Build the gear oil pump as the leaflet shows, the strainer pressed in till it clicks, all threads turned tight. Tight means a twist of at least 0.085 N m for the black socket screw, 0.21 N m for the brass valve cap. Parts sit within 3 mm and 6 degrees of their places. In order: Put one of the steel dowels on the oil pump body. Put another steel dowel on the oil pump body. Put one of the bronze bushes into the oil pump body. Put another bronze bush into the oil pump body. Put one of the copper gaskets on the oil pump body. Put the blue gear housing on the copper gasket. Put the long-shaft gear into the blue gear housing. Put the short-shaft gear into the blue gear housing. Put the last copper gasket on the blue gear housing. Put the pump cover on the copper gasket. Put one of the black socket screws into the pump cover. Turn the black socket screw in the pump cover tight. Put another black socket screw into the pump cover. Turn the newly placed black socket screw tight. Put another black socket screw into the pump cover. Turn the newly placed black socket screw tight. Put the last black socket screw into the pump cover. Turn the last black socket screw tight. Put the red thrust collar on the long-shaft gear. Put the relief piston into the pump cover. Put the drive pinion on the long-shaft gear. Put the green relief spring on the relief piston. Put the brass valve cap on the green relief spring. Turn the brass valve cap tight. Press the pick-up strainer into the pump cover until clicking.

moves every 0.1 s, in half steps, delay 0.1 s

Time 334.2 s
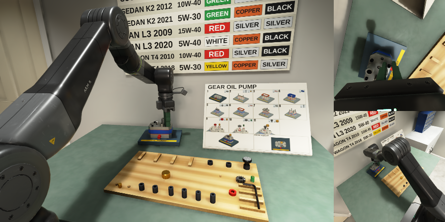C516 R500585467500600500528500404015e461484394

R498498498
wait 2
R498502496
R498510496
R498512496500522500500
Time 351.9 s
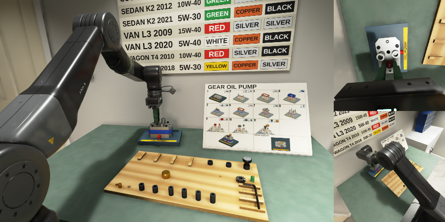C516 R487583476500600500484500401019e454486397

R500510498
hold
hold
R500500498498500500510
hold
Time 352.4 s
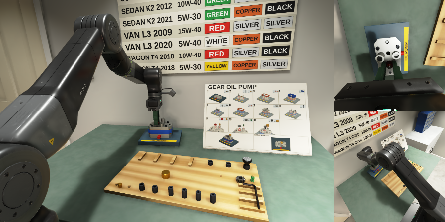C516 R487585476500600500484500401019e455487398

hold
hold
hold
hold
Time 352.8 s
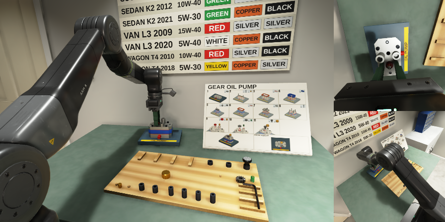C516 R487585476500600499484499401029e455487398

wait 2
R500474498
R498446498
R497418490
R494408477500502500500
R486428446500508500500
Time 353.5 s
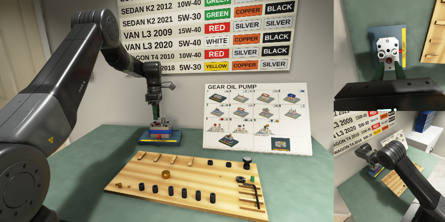C516 R487575475500600500484500401029e454483395

R475462415500514500500
R470494398500518500500
R471514394500518500500
R471526394500516502500
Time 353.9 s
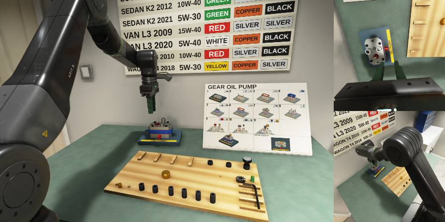C516 R482566459500600500475500403029e451467382

R469526394500516502500
R469526394500518500500
R471526394498518500500
R471526394498518500500
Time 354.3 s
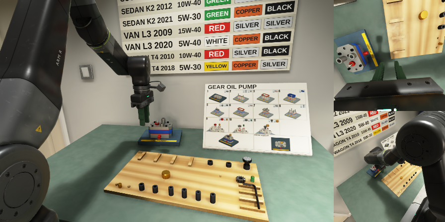C516 R476572437500600501462500407029e447456369

R471526394500518500500
R471526394500516500500
R471526394500516500500
R469526394498518500500
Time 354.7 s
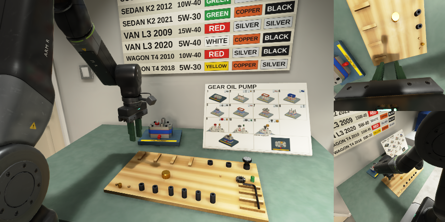C516 R469578414500600501451500413029e445449359

R469526394498518500500
R470534398500516500500
R474542405500514500500
R483558432500510500500
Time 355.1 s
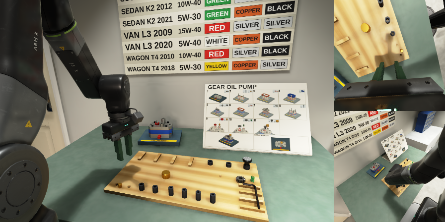C516 R463585392500600500440500420029e442445352

R490568461500506502500
R496560485
R498540496
R500518498
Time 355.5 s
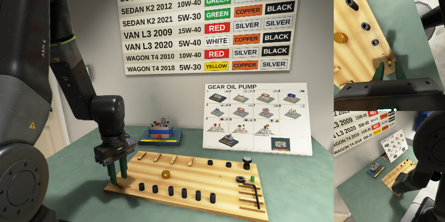C516 R460598382499600500436500423029e442450362

R500504498
hold
hold
R500500498500502498471
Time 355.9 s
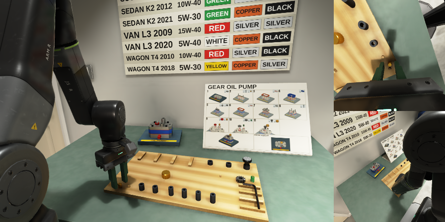C516 R460600382499600500436500423029e443452365

R498500496
hold
hold
hold
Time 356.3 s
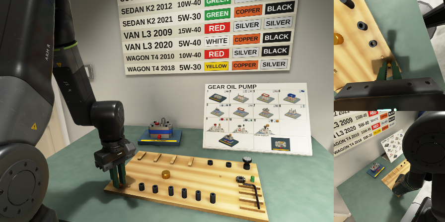C516 R460600381500600500435500424011e442452365

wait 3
R500478498
R502452502
R508432519498498500500
R516426542498494500500
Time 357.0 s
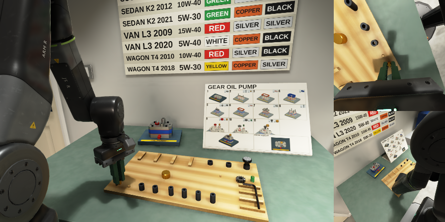C516 R460596382500600500435500424010e442449360

R523440567500488500500
R531460586500486500500
R534474598500484500500
R536478600500484500500
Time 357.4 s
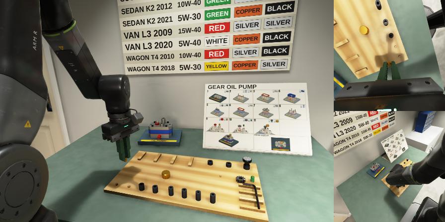C516 R465583395500600500441500419010e443445352

R536478598500484500500
R534476596500484500500
R534476596502484498500
R534476596502486498500
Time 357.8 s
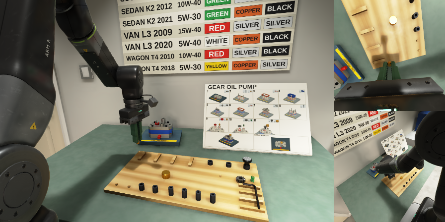C516 R473578417500600499451499413010e446450362

R534476598502486500500
R534476598500484500500
R534476596500484500500
R534476596502484500500
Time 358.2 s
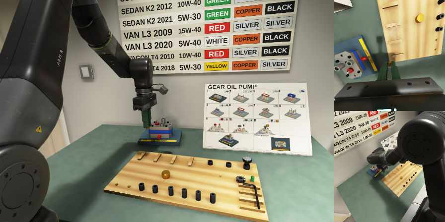C516 R480573439500600499462499408010e450458372

R536476596502484500500
R536476596502484500500
R534478596500484500500
R532484594500486500500
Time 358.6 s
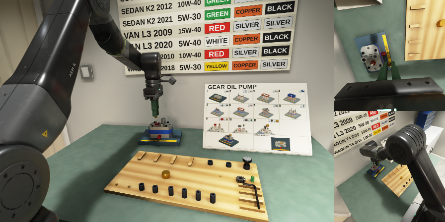C516 R488568460500600500473499404010e454469384

R528510581502488498500
R522536563502490498500
R513546534502494500500
R505538511
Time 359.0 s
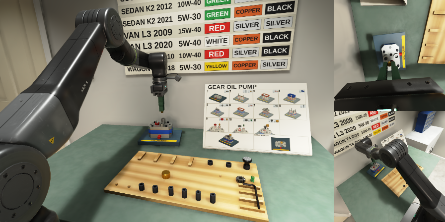C516 R494570478500600499482499402010e458486397

R500520498
hold
hold
hold
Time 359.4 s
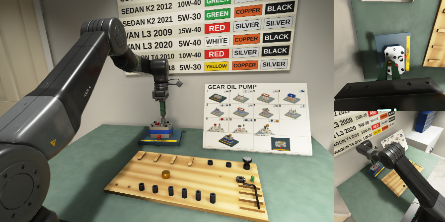C516 R495575479500600500483500401010e458489398

R498506498
R498512498
R498516498
R500512498
R500506498
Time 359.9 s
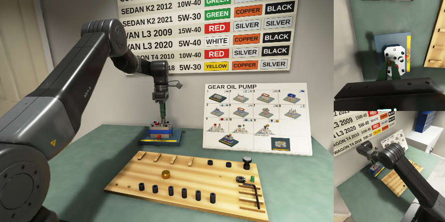C516 R495578479500600500483500401010e459490399

hold
hold
R500500498500500500510
hold
hold
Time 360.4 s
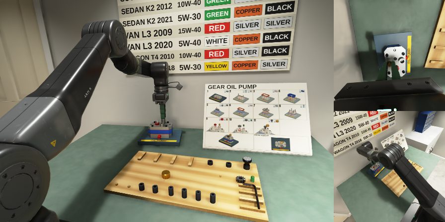C516 R495579479500600500483500401010e459491399

hold
R498498498
hold
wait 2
R500474496500500500519
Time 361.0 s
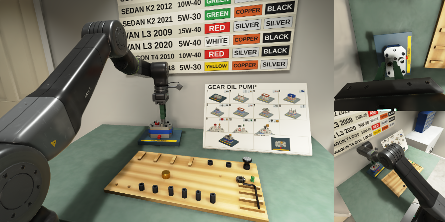C516 R495579479500600500483500401020e459491399

R505452490500502500500
R520444466500508500500
R537456439500516500500
R549480421500522500500
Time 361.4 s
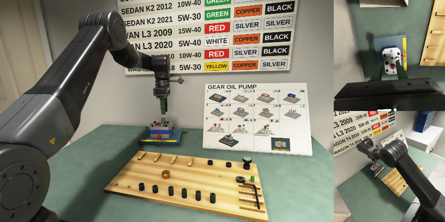C516 R498570475500600500479500402039e459486396

R554506411500524500500
R556518407500524500500
R556518407500526500500
R556518407500526500500
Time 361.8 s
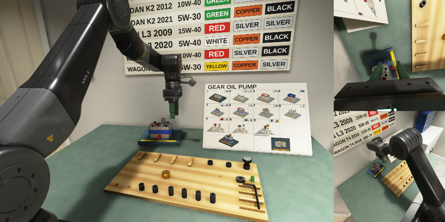C516 R510572456500600500462500408039e465474386

R556518407500524498500
R556518407498524498500
R556518407498526500500
R556518407500526500500
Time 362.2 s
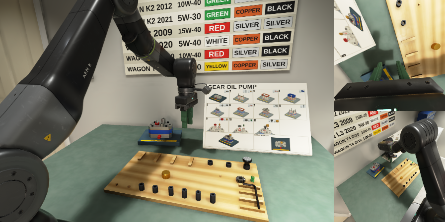C516 R522576436500600500445500417039e471468377

R556518407500524500500
R556518407500524500500
R556518407500526500500
R556516407500526498500
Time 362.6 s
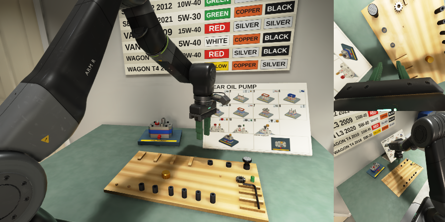C516 R535580416500600501430500428039e479465369

R554518409498526498500
R554518409498524500500
R554522409500524500500
R551532413500524500500
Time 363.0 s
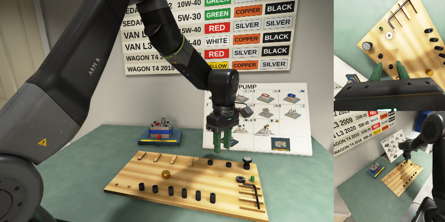C516 R547585397500600500418500443039e487464361

R544546424500520500500
R527558451498512500500
R512562477498506498500
R503550494
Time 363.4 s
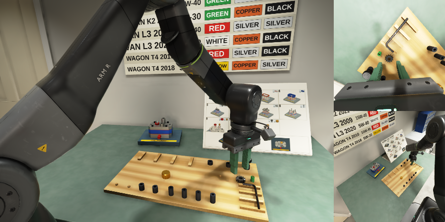C516 R555596383499600500411499454039e497468357

R498534498
R496516498
hold
hold
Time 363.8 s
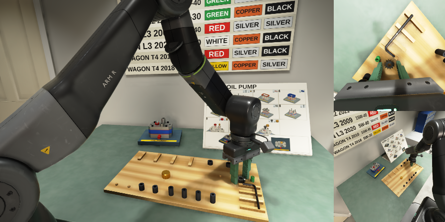C516 R556602383500600500411500454039e500473359

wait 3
R496496500
hold
R498498500
hold
hold
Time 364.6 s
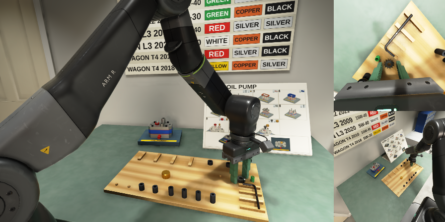C516 R555602383500600500411500454039e500473359

R498498500500500500480
hold
R498498498502502500500
R498498498
R498498498500500500500
hold
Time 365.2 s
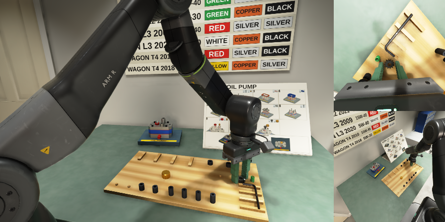C516 R556602383500600501411500455028e500473359

hold
hold
R498476500
R496450502
R484430516500496500500
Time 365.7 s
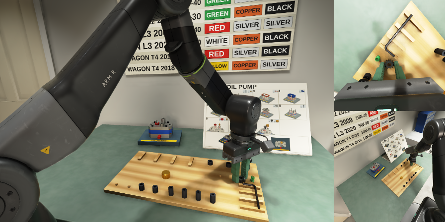C516 R556601383500600500411500455028e500472359

R470424535500490500500
R454440557500484500500
R440462574500480500500
R435476582500478500500
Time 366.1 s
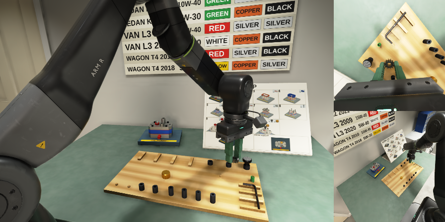C516 R550586390500600500414500449028e491464358

R435478584500478500500
R435478584500480500500
R433478581502480500500
R435478582502478500500
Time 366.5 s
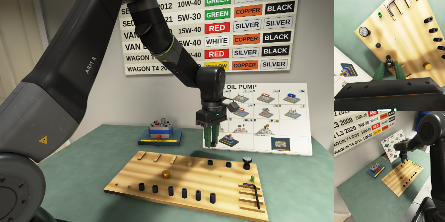C516 R536582409500600499424500436028e481463365

R435480582500478502500
R435480586500478502500
R435480584502478500500
R433480581502478500500
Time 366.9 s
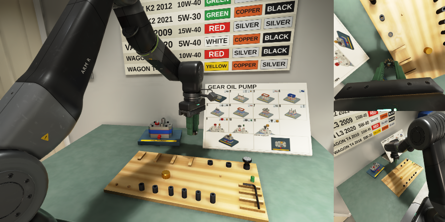C516 R523577427500600500435500424028e472464372

R435480582500478500500
R435478584500478500500
R435478584502478500500
R435480582502478500500
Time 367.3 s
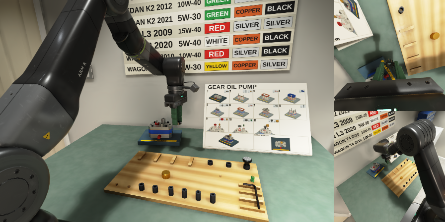C516 R509573446500600500449500414028e465467379

R435480582500478500500
R435480584500478500500
R437486580500478500500
R447512567502482500500
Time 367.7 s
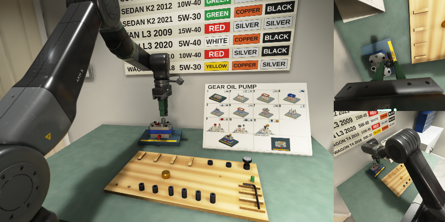C516 R495569464500600500464500407028e457474387

R460540552502486500500
R477548528
R493540507
R500520498
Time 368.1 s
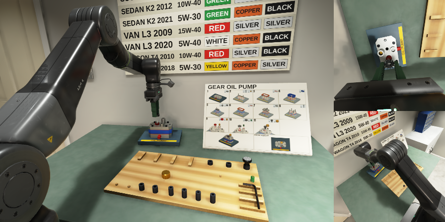C516 R486576476500600500474500404028e453483395

hold
hold
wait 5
R502506496
R502512496500500502500
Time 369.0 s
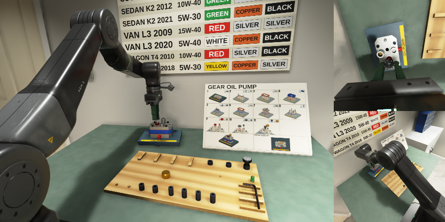C516 R486578476500600500473500404028e454484396

R500514498
R500512498
R500514498
R500512498
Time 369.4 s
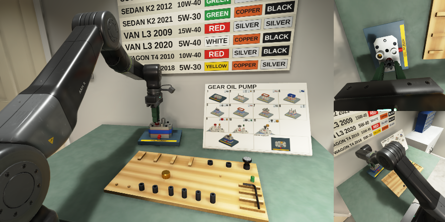C516 R486581476499600500473500404028e454485397

R500508498
hold
hold
R500500498500498500510
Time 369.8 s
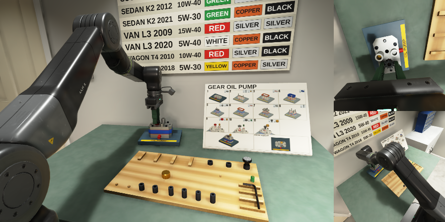C516 R486583476499600500473500404028e454486397

R500500498500500500508
R500500498500500500500
hold
hold
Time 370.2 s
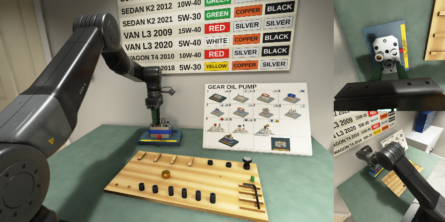C516 R486583476499600500474500403036e454486398

hold
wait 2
R498474498
R503450494
R514432479500492500500
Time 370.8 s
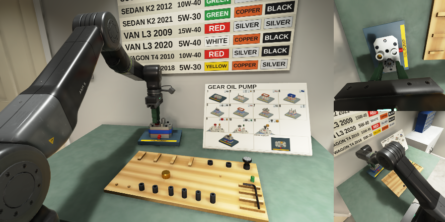C516 R486580476499600500474500403036e454485397

R530432461500482500500
R548458441500474500500
R562492424500466500500
R567512417500462500500
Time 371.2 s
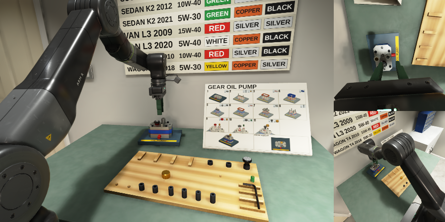C516 R494570466499600500489500401036e457476390

R567512417500462500500
R567514417500464500500
R567514417500464498500
R567514417500462498500
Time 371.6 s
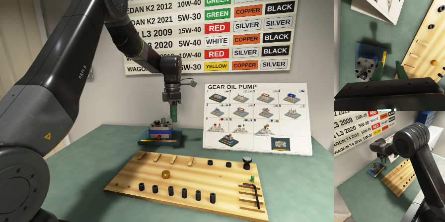C516 R509573448499600500517501401036e464469381

R565514418500462500500
R565514418498462500500
R565514416498462500500
R565514416500462500500
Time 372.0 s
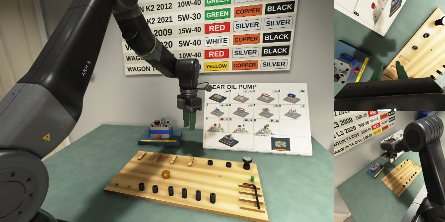C516 R523576431499600500545500410036e472466374

R567512417500464498500
R567512419500464498500
R565514418500462500500
R565516418500462500500
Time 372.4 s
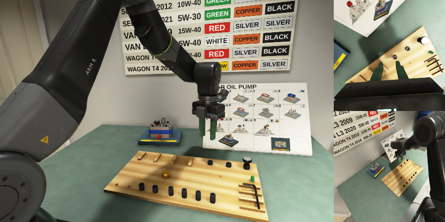C516 R538579413499600500568501426036e480464367

R565514416500462498500
R565512416498462498500
R565514418498462498500
R565522420500464500500
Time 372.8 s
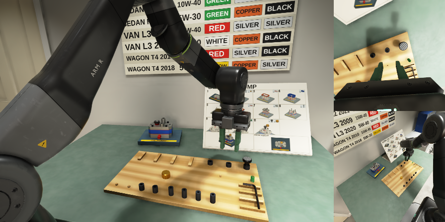C516 R553583395500600500586500449036e490465360

R558532426500466500500
R540552446500476500500
R521564470500486498500
R507556487
